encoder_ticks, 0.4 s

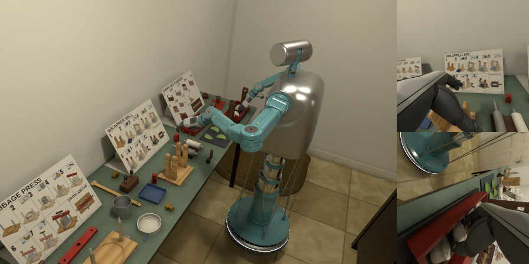R joints 16 78 -52 95 113 -21 -125, 401 -434 43, 62 -22 -76, -1 96 -28, 22, tips 15 21 124, 15 73 125, 7 44 69. L joints 15 90 -21 128 50 -47 94, 449 346 276, 25 -44 -87, -87 -49 0, 96, tips 15 12 123, 21 -106 124, 4 -106 125. Torso joints 403. Base. Camera -128 1557 1175, 33 -76 -56, -90 -44 7
2234,2933,1453,3126,3330,1811,620,22,15,21,124,15,73,125,7,44,69,2218,3068,1808,3509,2614,1508,3120,96,15,12,123,21,-106,124,4,-106,125,403,0,0,2048

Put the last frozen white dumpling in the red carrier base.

2188,2925,1505,3101,3450,1789,517,24,15,20,124,15,74,125,7,43,69,2218,3068,1808,3509,2614,1508,3121,96,15,12,123,21,-106,124,4,-106,125,403,0,0,2048
